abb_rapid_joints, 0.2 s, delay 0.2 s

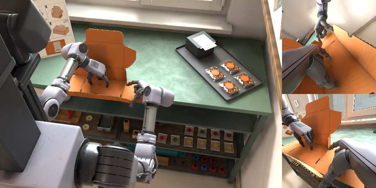R joints 21 8 94 52 -73 6, 595 -149 819, -4 71 -71, 98 18 12, 74, tips 9 -16 120, 26 102 125, 5 43 74, -11 40 66, -27 37 60. L joints 53 -15 50 27 -91 -74, 644 17 817, 6 -1 -100, -4 100 -1, 47, tips 14 -2 124, 24 -84 125, 5 -43 73, -11 -41 64, -27 -38 58. Torso joints 357. Base. Camera -281 -365 1866, 64 12 -76, 16 -99 -2
T_ROB_R: MoveAbsJ [21.0,7.5,93.6,52.1,-72.5,6.4], vmax, fine, tool0;
T_ROB_R: g_MoveTo 73.8;
T_ROB_R: Set_thumb [9.2,-15.9,120.3];
T_ROB_R: Set_index [25.6,102.3,124.7];
T_ROB_R: Set_middle [5.0,43.5,74.3];
T_ROB_R: Set_ring [-11.3,40.1,66.4];
T_ROB_R: Set_little [-26.9,37.1,60.2];
T_ROB_L: MoveAbsJ [52.6,-15.0,50.4,26.7,-91.2,-74.4], vmax, fine, tool0;
T_ROB_L: g_MoveTo 46.8;
T_ROB_L: Set_thumb [14.4,-1.7,124.2];
T_ROB_L: Set_index [23.8,-83.6,125.1];
T_ROB_L: Set_middle [5.0,-43.4,72.6];
T_ROB_L: Set_ring [-11.4,-40.6,64.3];
T_ROB_L: Set_little [-27.1,-37.7,58.1];
Set_torso [357.2];
Set_base [0.0,0.0,0.0];

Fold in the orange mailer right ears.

T_ROB_R: MoveAbsJ [22.7,2.6,93.2,40.0,-72.3,17.1], vmax, fine, tool0;
T_ROB_R: g_MoveTo 65.9;
T_ROB_R: Set_thumb [19.1,-9.7,123.8];
T_ROB_R: Set_index [25.0,97.4,126.4];
T_ROB_R: Set_middle [5.0,43.8,74.9];
T_ROB_R: Set_ring [-11.2,40.1,66.3];
T_ROB_R: Set_little [-26.8,37.1,60.1];
T_ROB_L: MoveAbsJ [50.8,-14.8,50.8,26.2,-90.6,-75.0], vmax, fine, tool0;
T_ROB_L: g_MoveTo 44.4;
T_ROB_L: Set_thumb [14.7,-6.3,124.3];
T_ROB_L: Set_index [24.0,-86.2,125.6];
T_ROB_L: Set_middle [5.0,-43.4,72.0];
T_ROB_L: Set_ring [-11.4,-40.6,64.4];
T_ROB_L: Set_little [-27.2,-37.9,58.0];
Set_torso [356.2];
Set_base [0.1,0.1,0.0];
